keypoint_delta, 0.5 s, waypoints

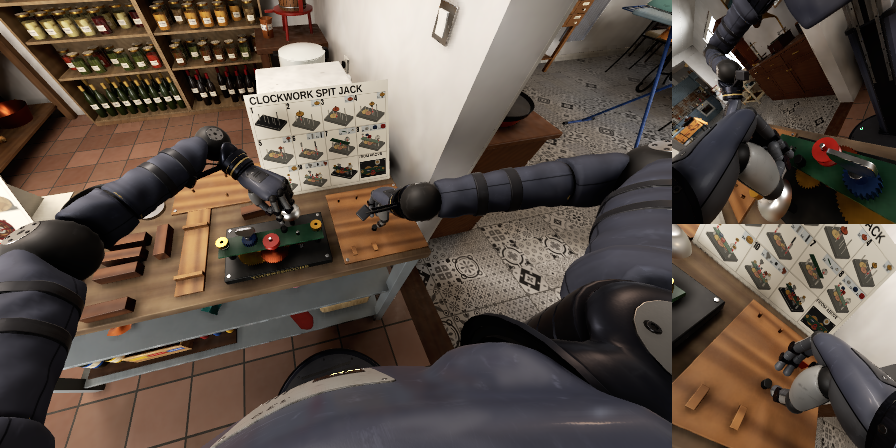R 114 520 387, -1 100 4, -24 -4 97, 20, tips 15 29 124, 24 65 125, 6 65 125, -10 40 66, -22 39 60. L -135 461 340, 27 94 -22, -84 34 42, 0, tips 21 -44 81, 18 -47 124, 6 -44 74, -10 -40 67, -22 -39 60. Base. Camera 1403, 0 82 58, 100 0 0

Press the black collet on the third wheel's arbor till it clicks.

R499510499501500501501500501t500501500m500500500r500500500l500500500 L499501500500499500500499500t500500500i499499500m500500500r500500500l501500500
